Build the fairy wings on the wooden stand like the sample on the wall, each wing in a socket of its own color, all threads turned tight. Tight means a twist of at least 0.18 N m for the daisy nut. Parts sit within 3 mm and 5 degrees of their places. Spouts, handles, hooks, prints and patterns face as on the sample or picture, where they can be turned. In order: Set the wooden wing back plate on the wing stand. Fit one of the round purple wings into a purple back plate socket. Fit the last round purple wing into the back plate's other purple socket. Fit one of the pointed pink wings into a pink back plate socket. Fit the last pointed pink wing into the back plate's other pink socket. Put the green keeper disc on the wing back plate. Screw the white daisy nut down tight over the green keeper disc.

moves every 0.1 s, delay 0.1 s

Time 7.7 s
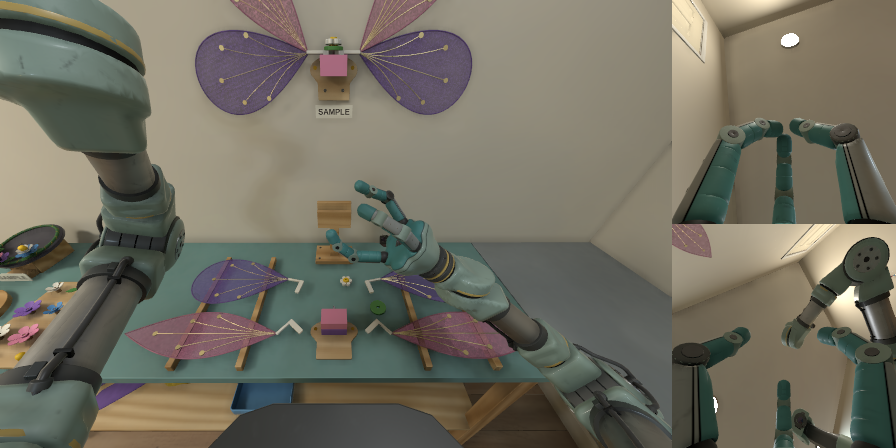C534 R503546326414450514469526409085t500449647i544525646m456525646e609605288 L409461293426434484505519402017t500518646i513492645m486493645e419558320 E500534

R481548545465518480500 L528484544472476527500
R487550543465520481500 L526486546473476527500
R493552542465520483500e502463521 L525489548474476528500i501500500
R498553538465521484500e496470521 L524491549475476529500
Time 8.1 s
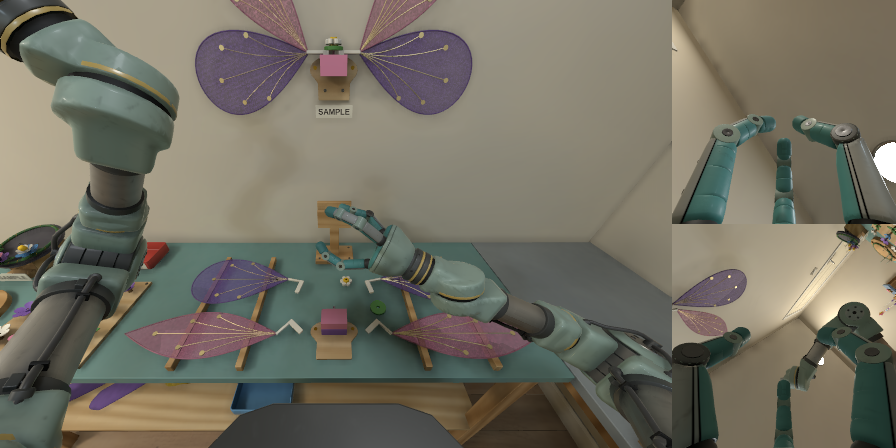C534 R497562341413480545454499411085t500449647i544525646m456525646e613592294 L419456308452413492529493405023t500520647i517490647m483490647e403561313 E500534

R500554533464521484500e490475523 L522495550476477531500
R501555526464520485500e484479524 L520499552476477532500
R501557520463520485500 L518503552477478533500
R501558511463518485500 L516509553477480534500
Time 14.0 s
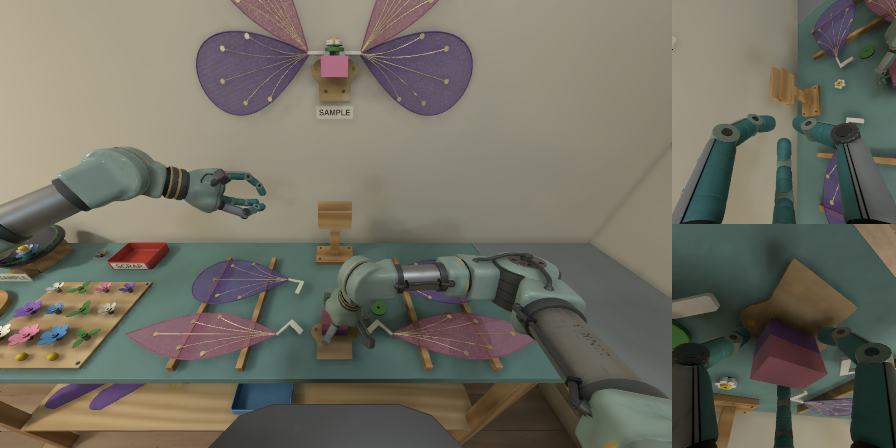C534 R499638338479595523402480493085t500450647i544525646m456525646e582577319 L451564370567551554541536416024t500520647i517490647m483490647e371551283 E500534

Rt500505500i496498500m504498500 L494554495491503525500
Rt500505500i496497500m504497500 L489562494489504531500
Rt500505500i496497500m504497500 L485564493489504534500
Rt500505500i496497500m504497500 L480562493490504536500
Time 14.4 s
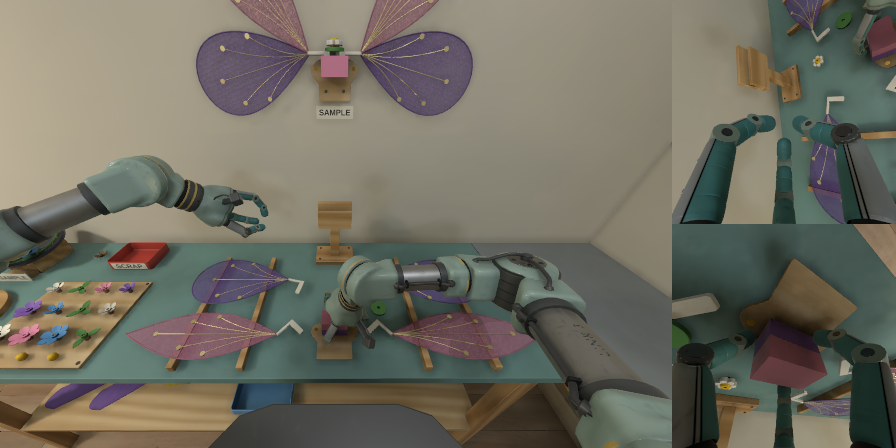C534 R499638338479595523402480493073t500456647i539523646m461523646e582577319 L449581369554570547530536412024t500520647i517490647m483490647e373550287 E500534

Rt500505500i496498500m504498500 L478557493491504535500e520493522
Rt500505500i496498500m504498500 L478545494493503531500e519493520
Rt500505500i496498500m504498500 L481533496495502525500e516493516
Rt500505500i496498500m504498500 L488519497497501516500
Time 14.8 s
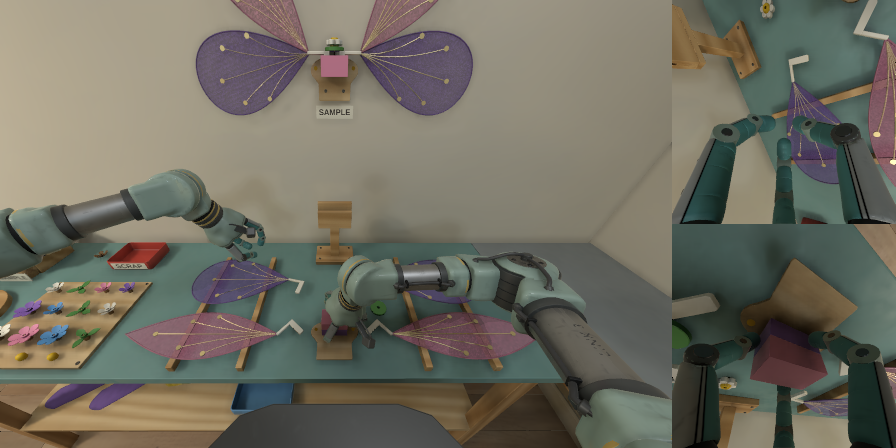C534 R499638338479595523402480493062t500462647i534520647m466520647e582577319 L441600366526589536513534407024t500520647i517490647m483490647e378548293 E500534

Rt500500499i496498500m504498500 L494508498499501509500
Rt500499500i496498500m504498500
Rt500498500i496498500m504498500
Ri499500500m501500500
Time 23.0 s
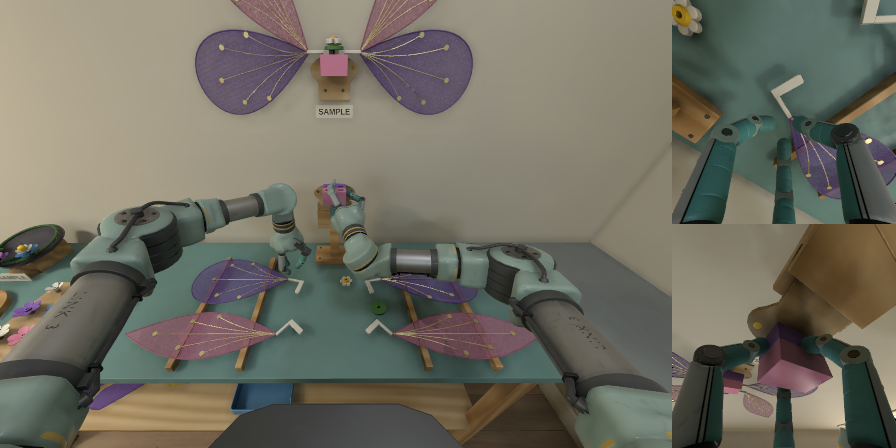C534 R500577402475481595403510477045t500472644i526516645m471516646e579573320 L463627377500600500478500403024t500520647i517490647m483490647e422556320 E500534

R500507498t499507498e497504500 L502516499
R500511499t499507498e496505500 L502522500
R500514499500500500500t499507498 L502526500
R500515500t499507498 L502525500
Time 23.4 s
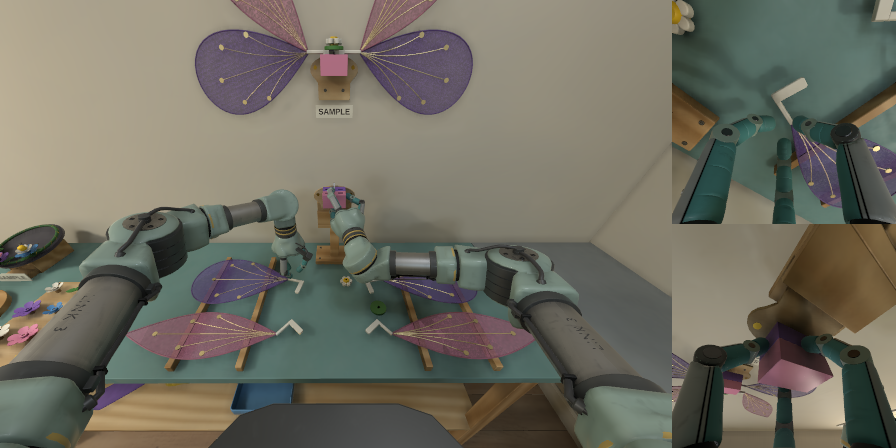C534 R500580401475481595403510477045t500473645i526516645m472517646e579574320 L463632377500600500478500403024t500520647i517490647m483490647e423558320 E500534

R501516500t499507498 L502521499
R501514500500500500500t499507498 L501515499
R501512499t499507498 L500510498
R500509499t499507498 L500506498
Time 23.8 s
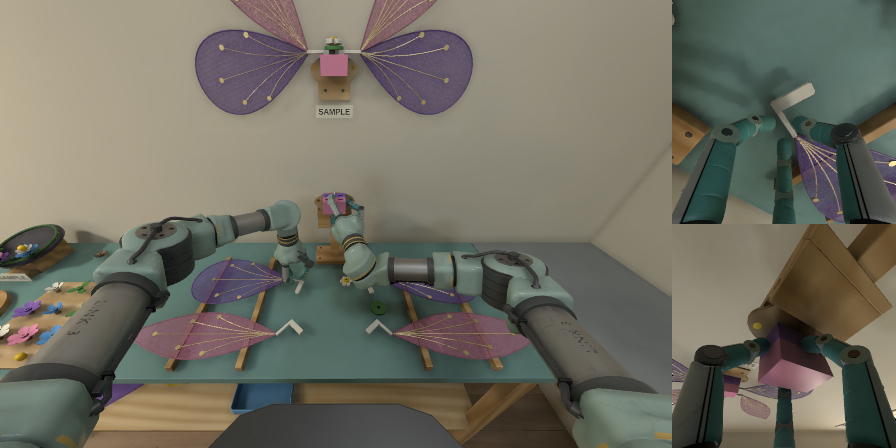C534 R500585401475481595403510477045t500473645i526516645m472517646e578578320 L464640377500600500478500403024t500520647i517490647m483490647e424564321 E500534

R500506499500500500500t499507498
Rt499507498
Rt499507497
Rt499507497 L500498499
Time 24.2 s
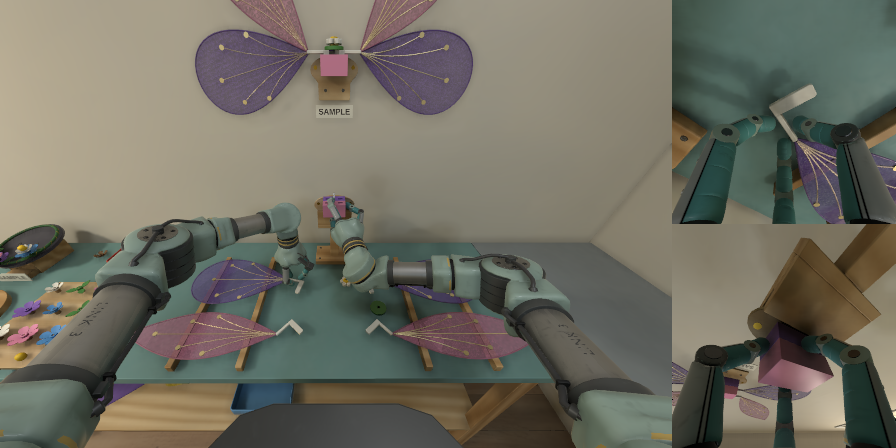C534 R500587401475482595403510477045t500473645i526516646m472518646e578579319 L464640377500600500478500403024t500520647i517490647m483490647e424564321 E500534

Rt499507497
Rt499506498
Rt499506498
Rt499506498
Rt499503499i483494494m518493493 L500499498500499500500t500495500i496502500m505502500
Rt500501500i499500500m501500500 L500499497500497500500
Rt500499500i501501500m499501500 L499499496500496500500t500495500i496502500m505503500
Rt500498500i502502500m498502500 L499498496500496500500t500495500i495503500m505503500
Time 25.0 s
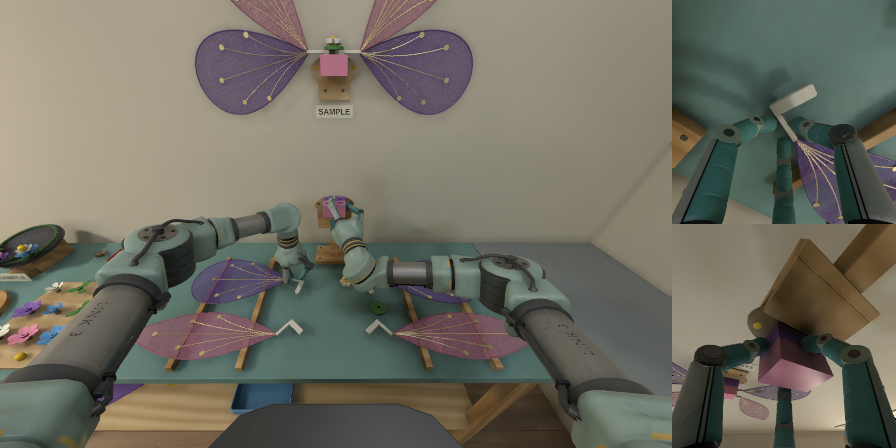C534 R500587401475482595403509477047t500472645i528516646m471518646e578579319 L464641377500600500479500402016t500516647i514492647m486492647e424564320 E500534

Rt500496500i502502500m498502500 Lt500495500m505503500
Rt500490500i506504500m494504500 L500498497500498500500t500499500i495503500m505503500
Rt500488501i510506500m492504500 L500499498t500501499i499501499m506504499
R500499499t500490501i508504500m494502500 Li500500499m506505499
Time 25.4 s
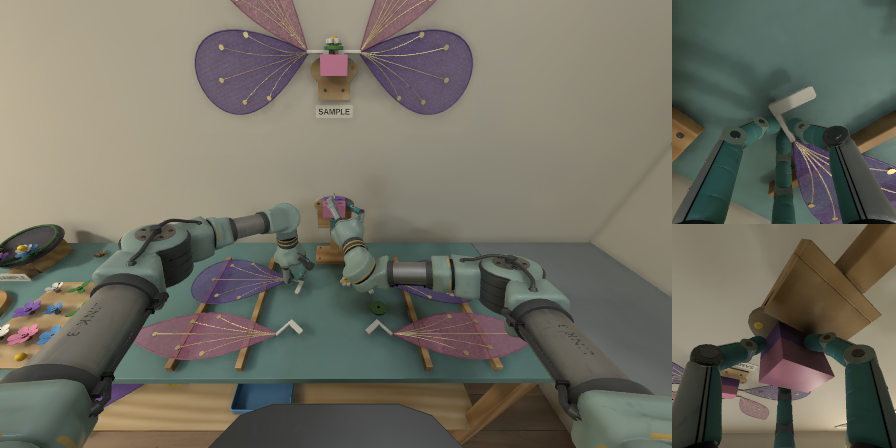C534 R500587401475482595403510477055t500467645i531518646m468520646e578579319 L464640377500600500482500402010t500513647i511493647m490493648e424564320 E500534

Rt500494501 Lt500493498i494504497m506505496
Rt500497501i501500501 Lt500483493i483510490m516511488
Lt500476487i474515481m525516478
Rt500499500 Lt500475484i474516478m527518475
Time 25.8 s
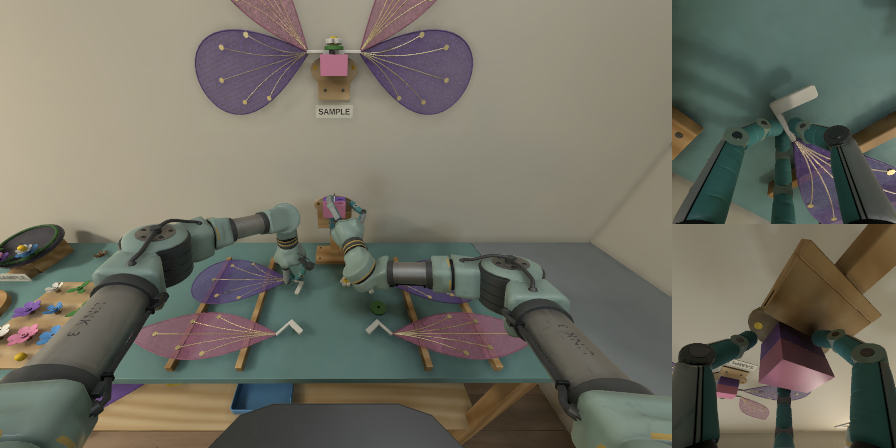C534 R500587402475482595403510477071t500457646i538522646m462522646e577579319 L464641377500600500483500402004t500513647i507495645m495495646e424564320 E500534

hold
Lt500476485i474516478m526518476
hold
hold
hold
R500498498
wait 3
R501499494t500504500i496498499m503498500 L500493498
R503500488t500512500i489494499m510494500 L500486498501500500500
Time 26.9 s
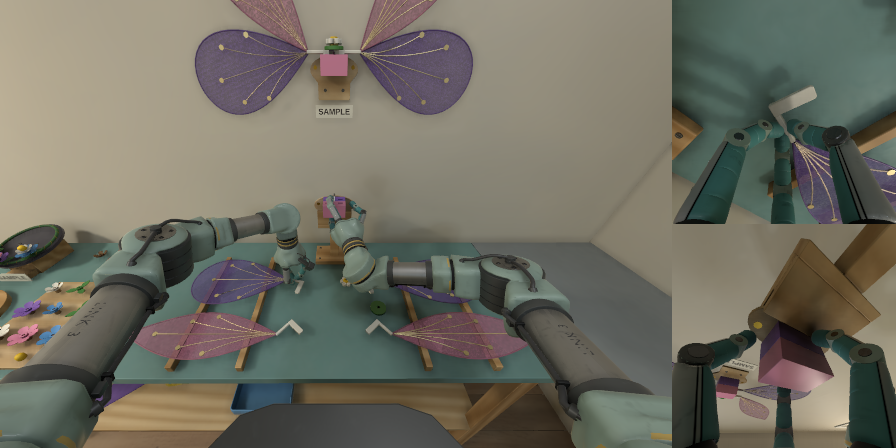C534 R500587401475482595403510477071t500456646i538522647m462522646e577579319 L464641377500600500483500402001t500512646i506495645m496495646e424564320 E500534

R505502480497500501500t500512500i489494500 L500474498503500500500
R507503474495500503500t500512500i490494500m510494500e513504495 L501464498505500501500
R509505472490501505500t500512500i490494500m499501500e515504494 L502455498509499502500
R510508473486501508500t500511500i490494500e514504494 L503451499513498503500
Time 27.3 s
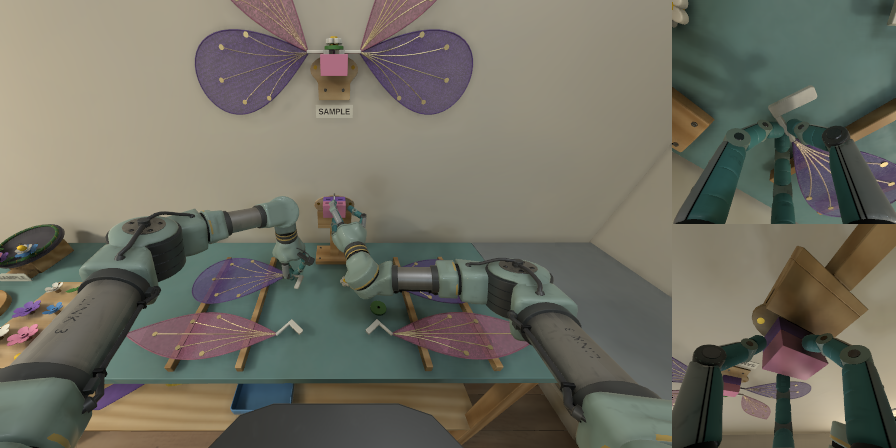C534 R502588396476484596403507476048t500470647i527515647m469516647e580580318 L464633376500600503483503402001t500512646i506495645m495495646e422560320 E500534

R512510480483502510500t500505498i492496497m510495497e514504494 L505451500518498504500
R511511486481502512500t500505498i492496497m514492497e512502495 L506453500521497504500
R512512490480503513500t500502500i498499500m502499500e510501496 L508455500523497504500i475516479
R511512492479503513500m503499501 L509455501524497504500
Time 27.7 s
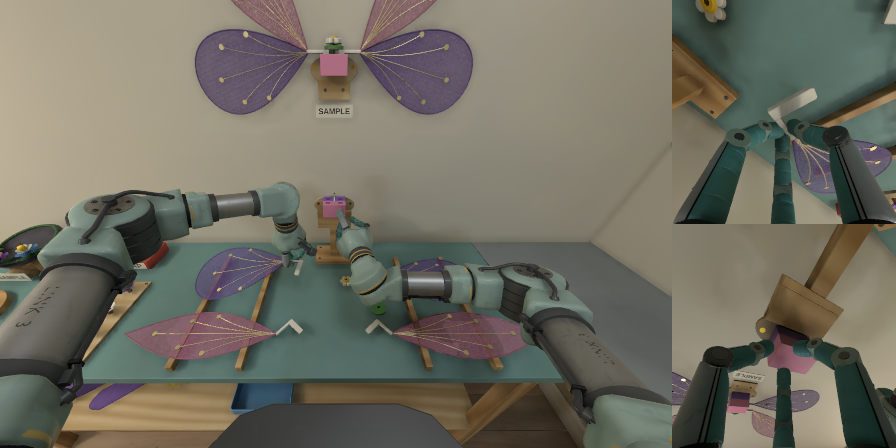C534 R505592390478500598403493478027t500479645i517510644m478512645e585581316 L465618378495597522485521403001t500512646i505495644m495495646e416549318 E500534

R511512493479504513500m501500502 L510456501524497504500
R511512494479504513500i500500501m502499501 L510456501525497504500
R511511494480505513500m503498501 L510456501525497503500
R511511494480505513500m504498500 L509456501525497502500
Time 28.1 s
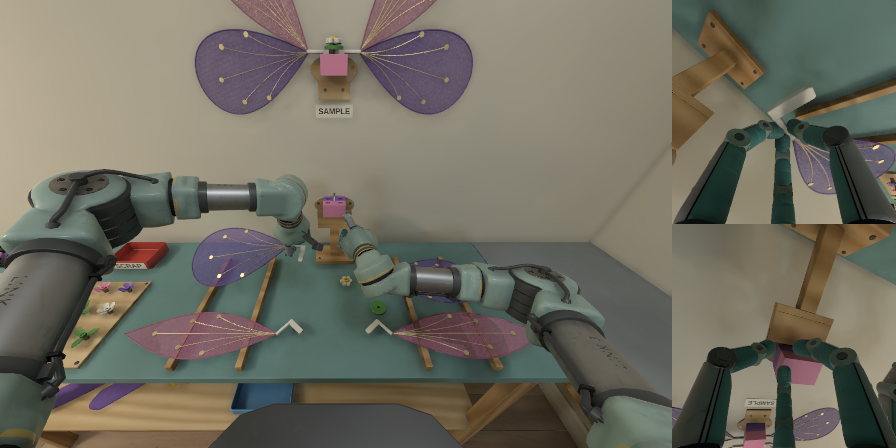C534 R509598388481522596405472488027t500480646i517510646m479512647e589581315 L468602379489586550486548413001t500512646i505495644m495495646e414537316 E500534

R510511494480506512500t500503499i496497498m504497498 L510456502525498502500
R510511494479507512500t500511496i486492493m513492493 L510458504525498501500
R509510494479508512500t500499500i501500500m501499500e500492502 L512460508525499501500
R509510495480509512500 L513463512525499500500
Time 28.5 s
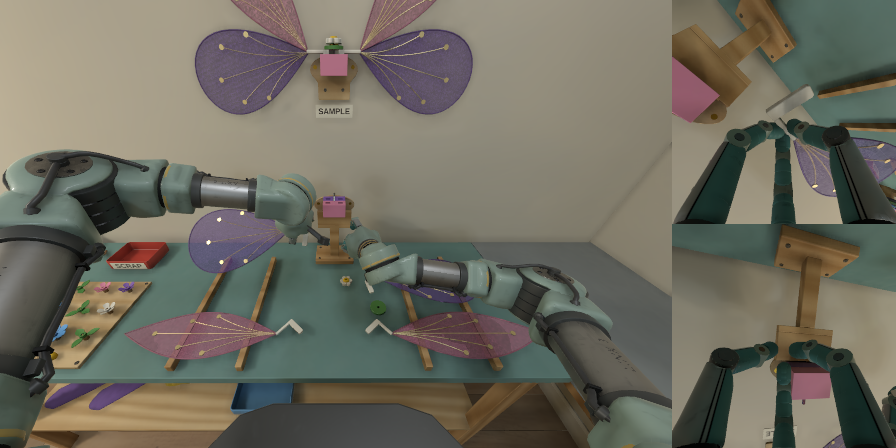C534 R512602387483539591408460500012t500486644i510506643m487508643e590581315 L471590381486572568487567427001t500512646i505495644m495495646e415532315 E500534

R509510495480509512500 L515467518525500500500
R510510495480510511500 L517471522526500499500
R510509495480511510500i501501501 L518473526526501499500e518509508
R509509495480511510500t500500501 L519474527526501499500
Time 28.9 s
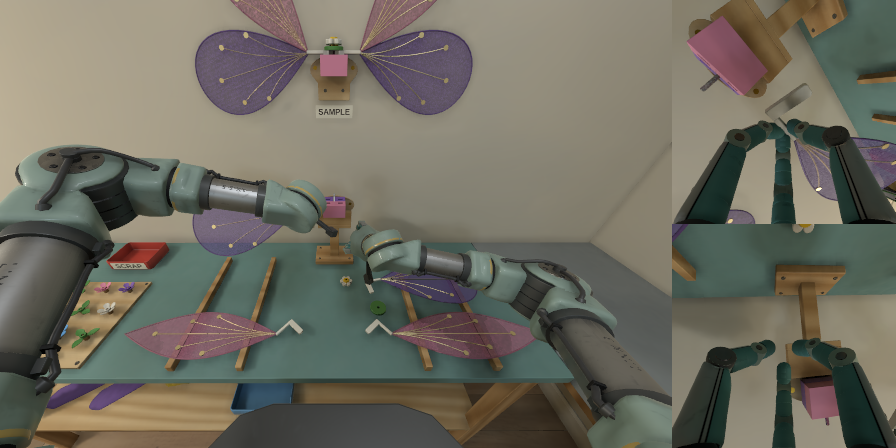C534 R516606385486556582415451519024t500480646i517510646m483510646e590579315 L475580388486550585488585448001t500512646i505495644m495495646e418531316 E500534

R508509495480512509500 L518473528525502499500
R509510496480512509500 L518474528525503499500
R509510495480513508500 L517476526523503499500
R509510495480513508500 L515479522521503500500
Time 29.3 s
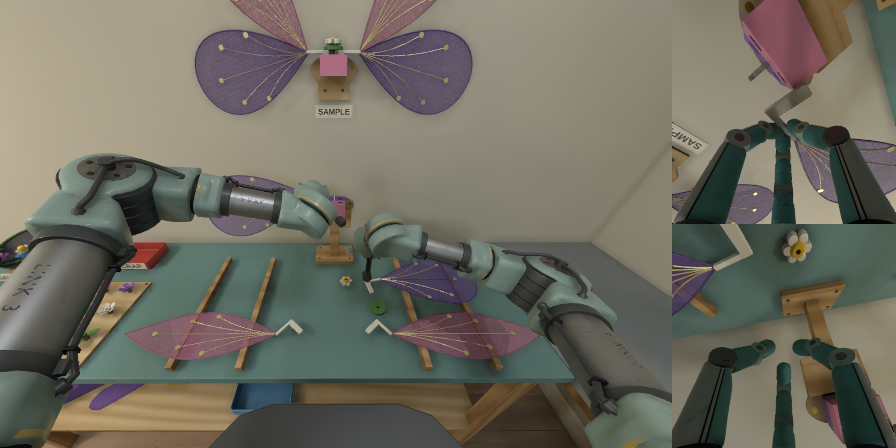C534 R519610384490572569424450541024t500480647i517510647m483510646e589577316 L481571398488526596488595473001t500512646i504495644m495495646e424534318 E500534

R509509496481514507500 L511484517516502500500e514510505
R509510496481514506500 L508489511511501500500
R509511496481515505500 L504492505507501500500
R509511495480515505500
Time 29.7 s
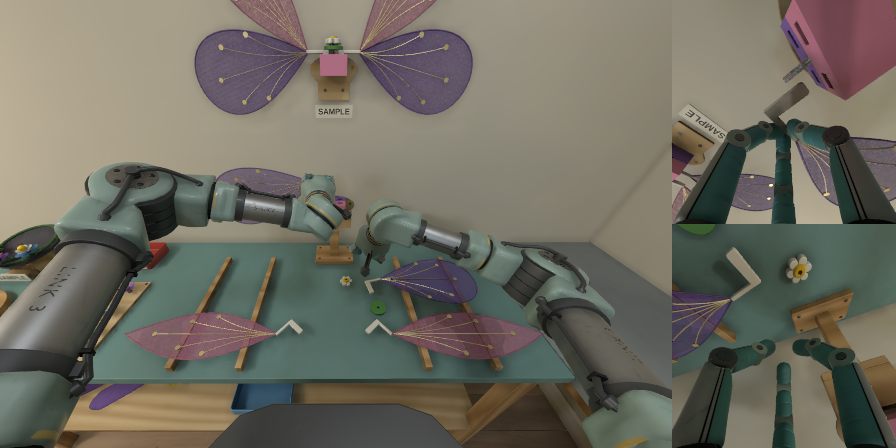C534 R522614382493584554435455562024t500480647i517510647m483510646e587574317 L485566403490509599488599490001t500512646i504495644m494496646e428538320 E500534

R509511495480515504500
R509511495480515504500 L500499499
R510511496481515503500 L500499499
R510512496481515502500
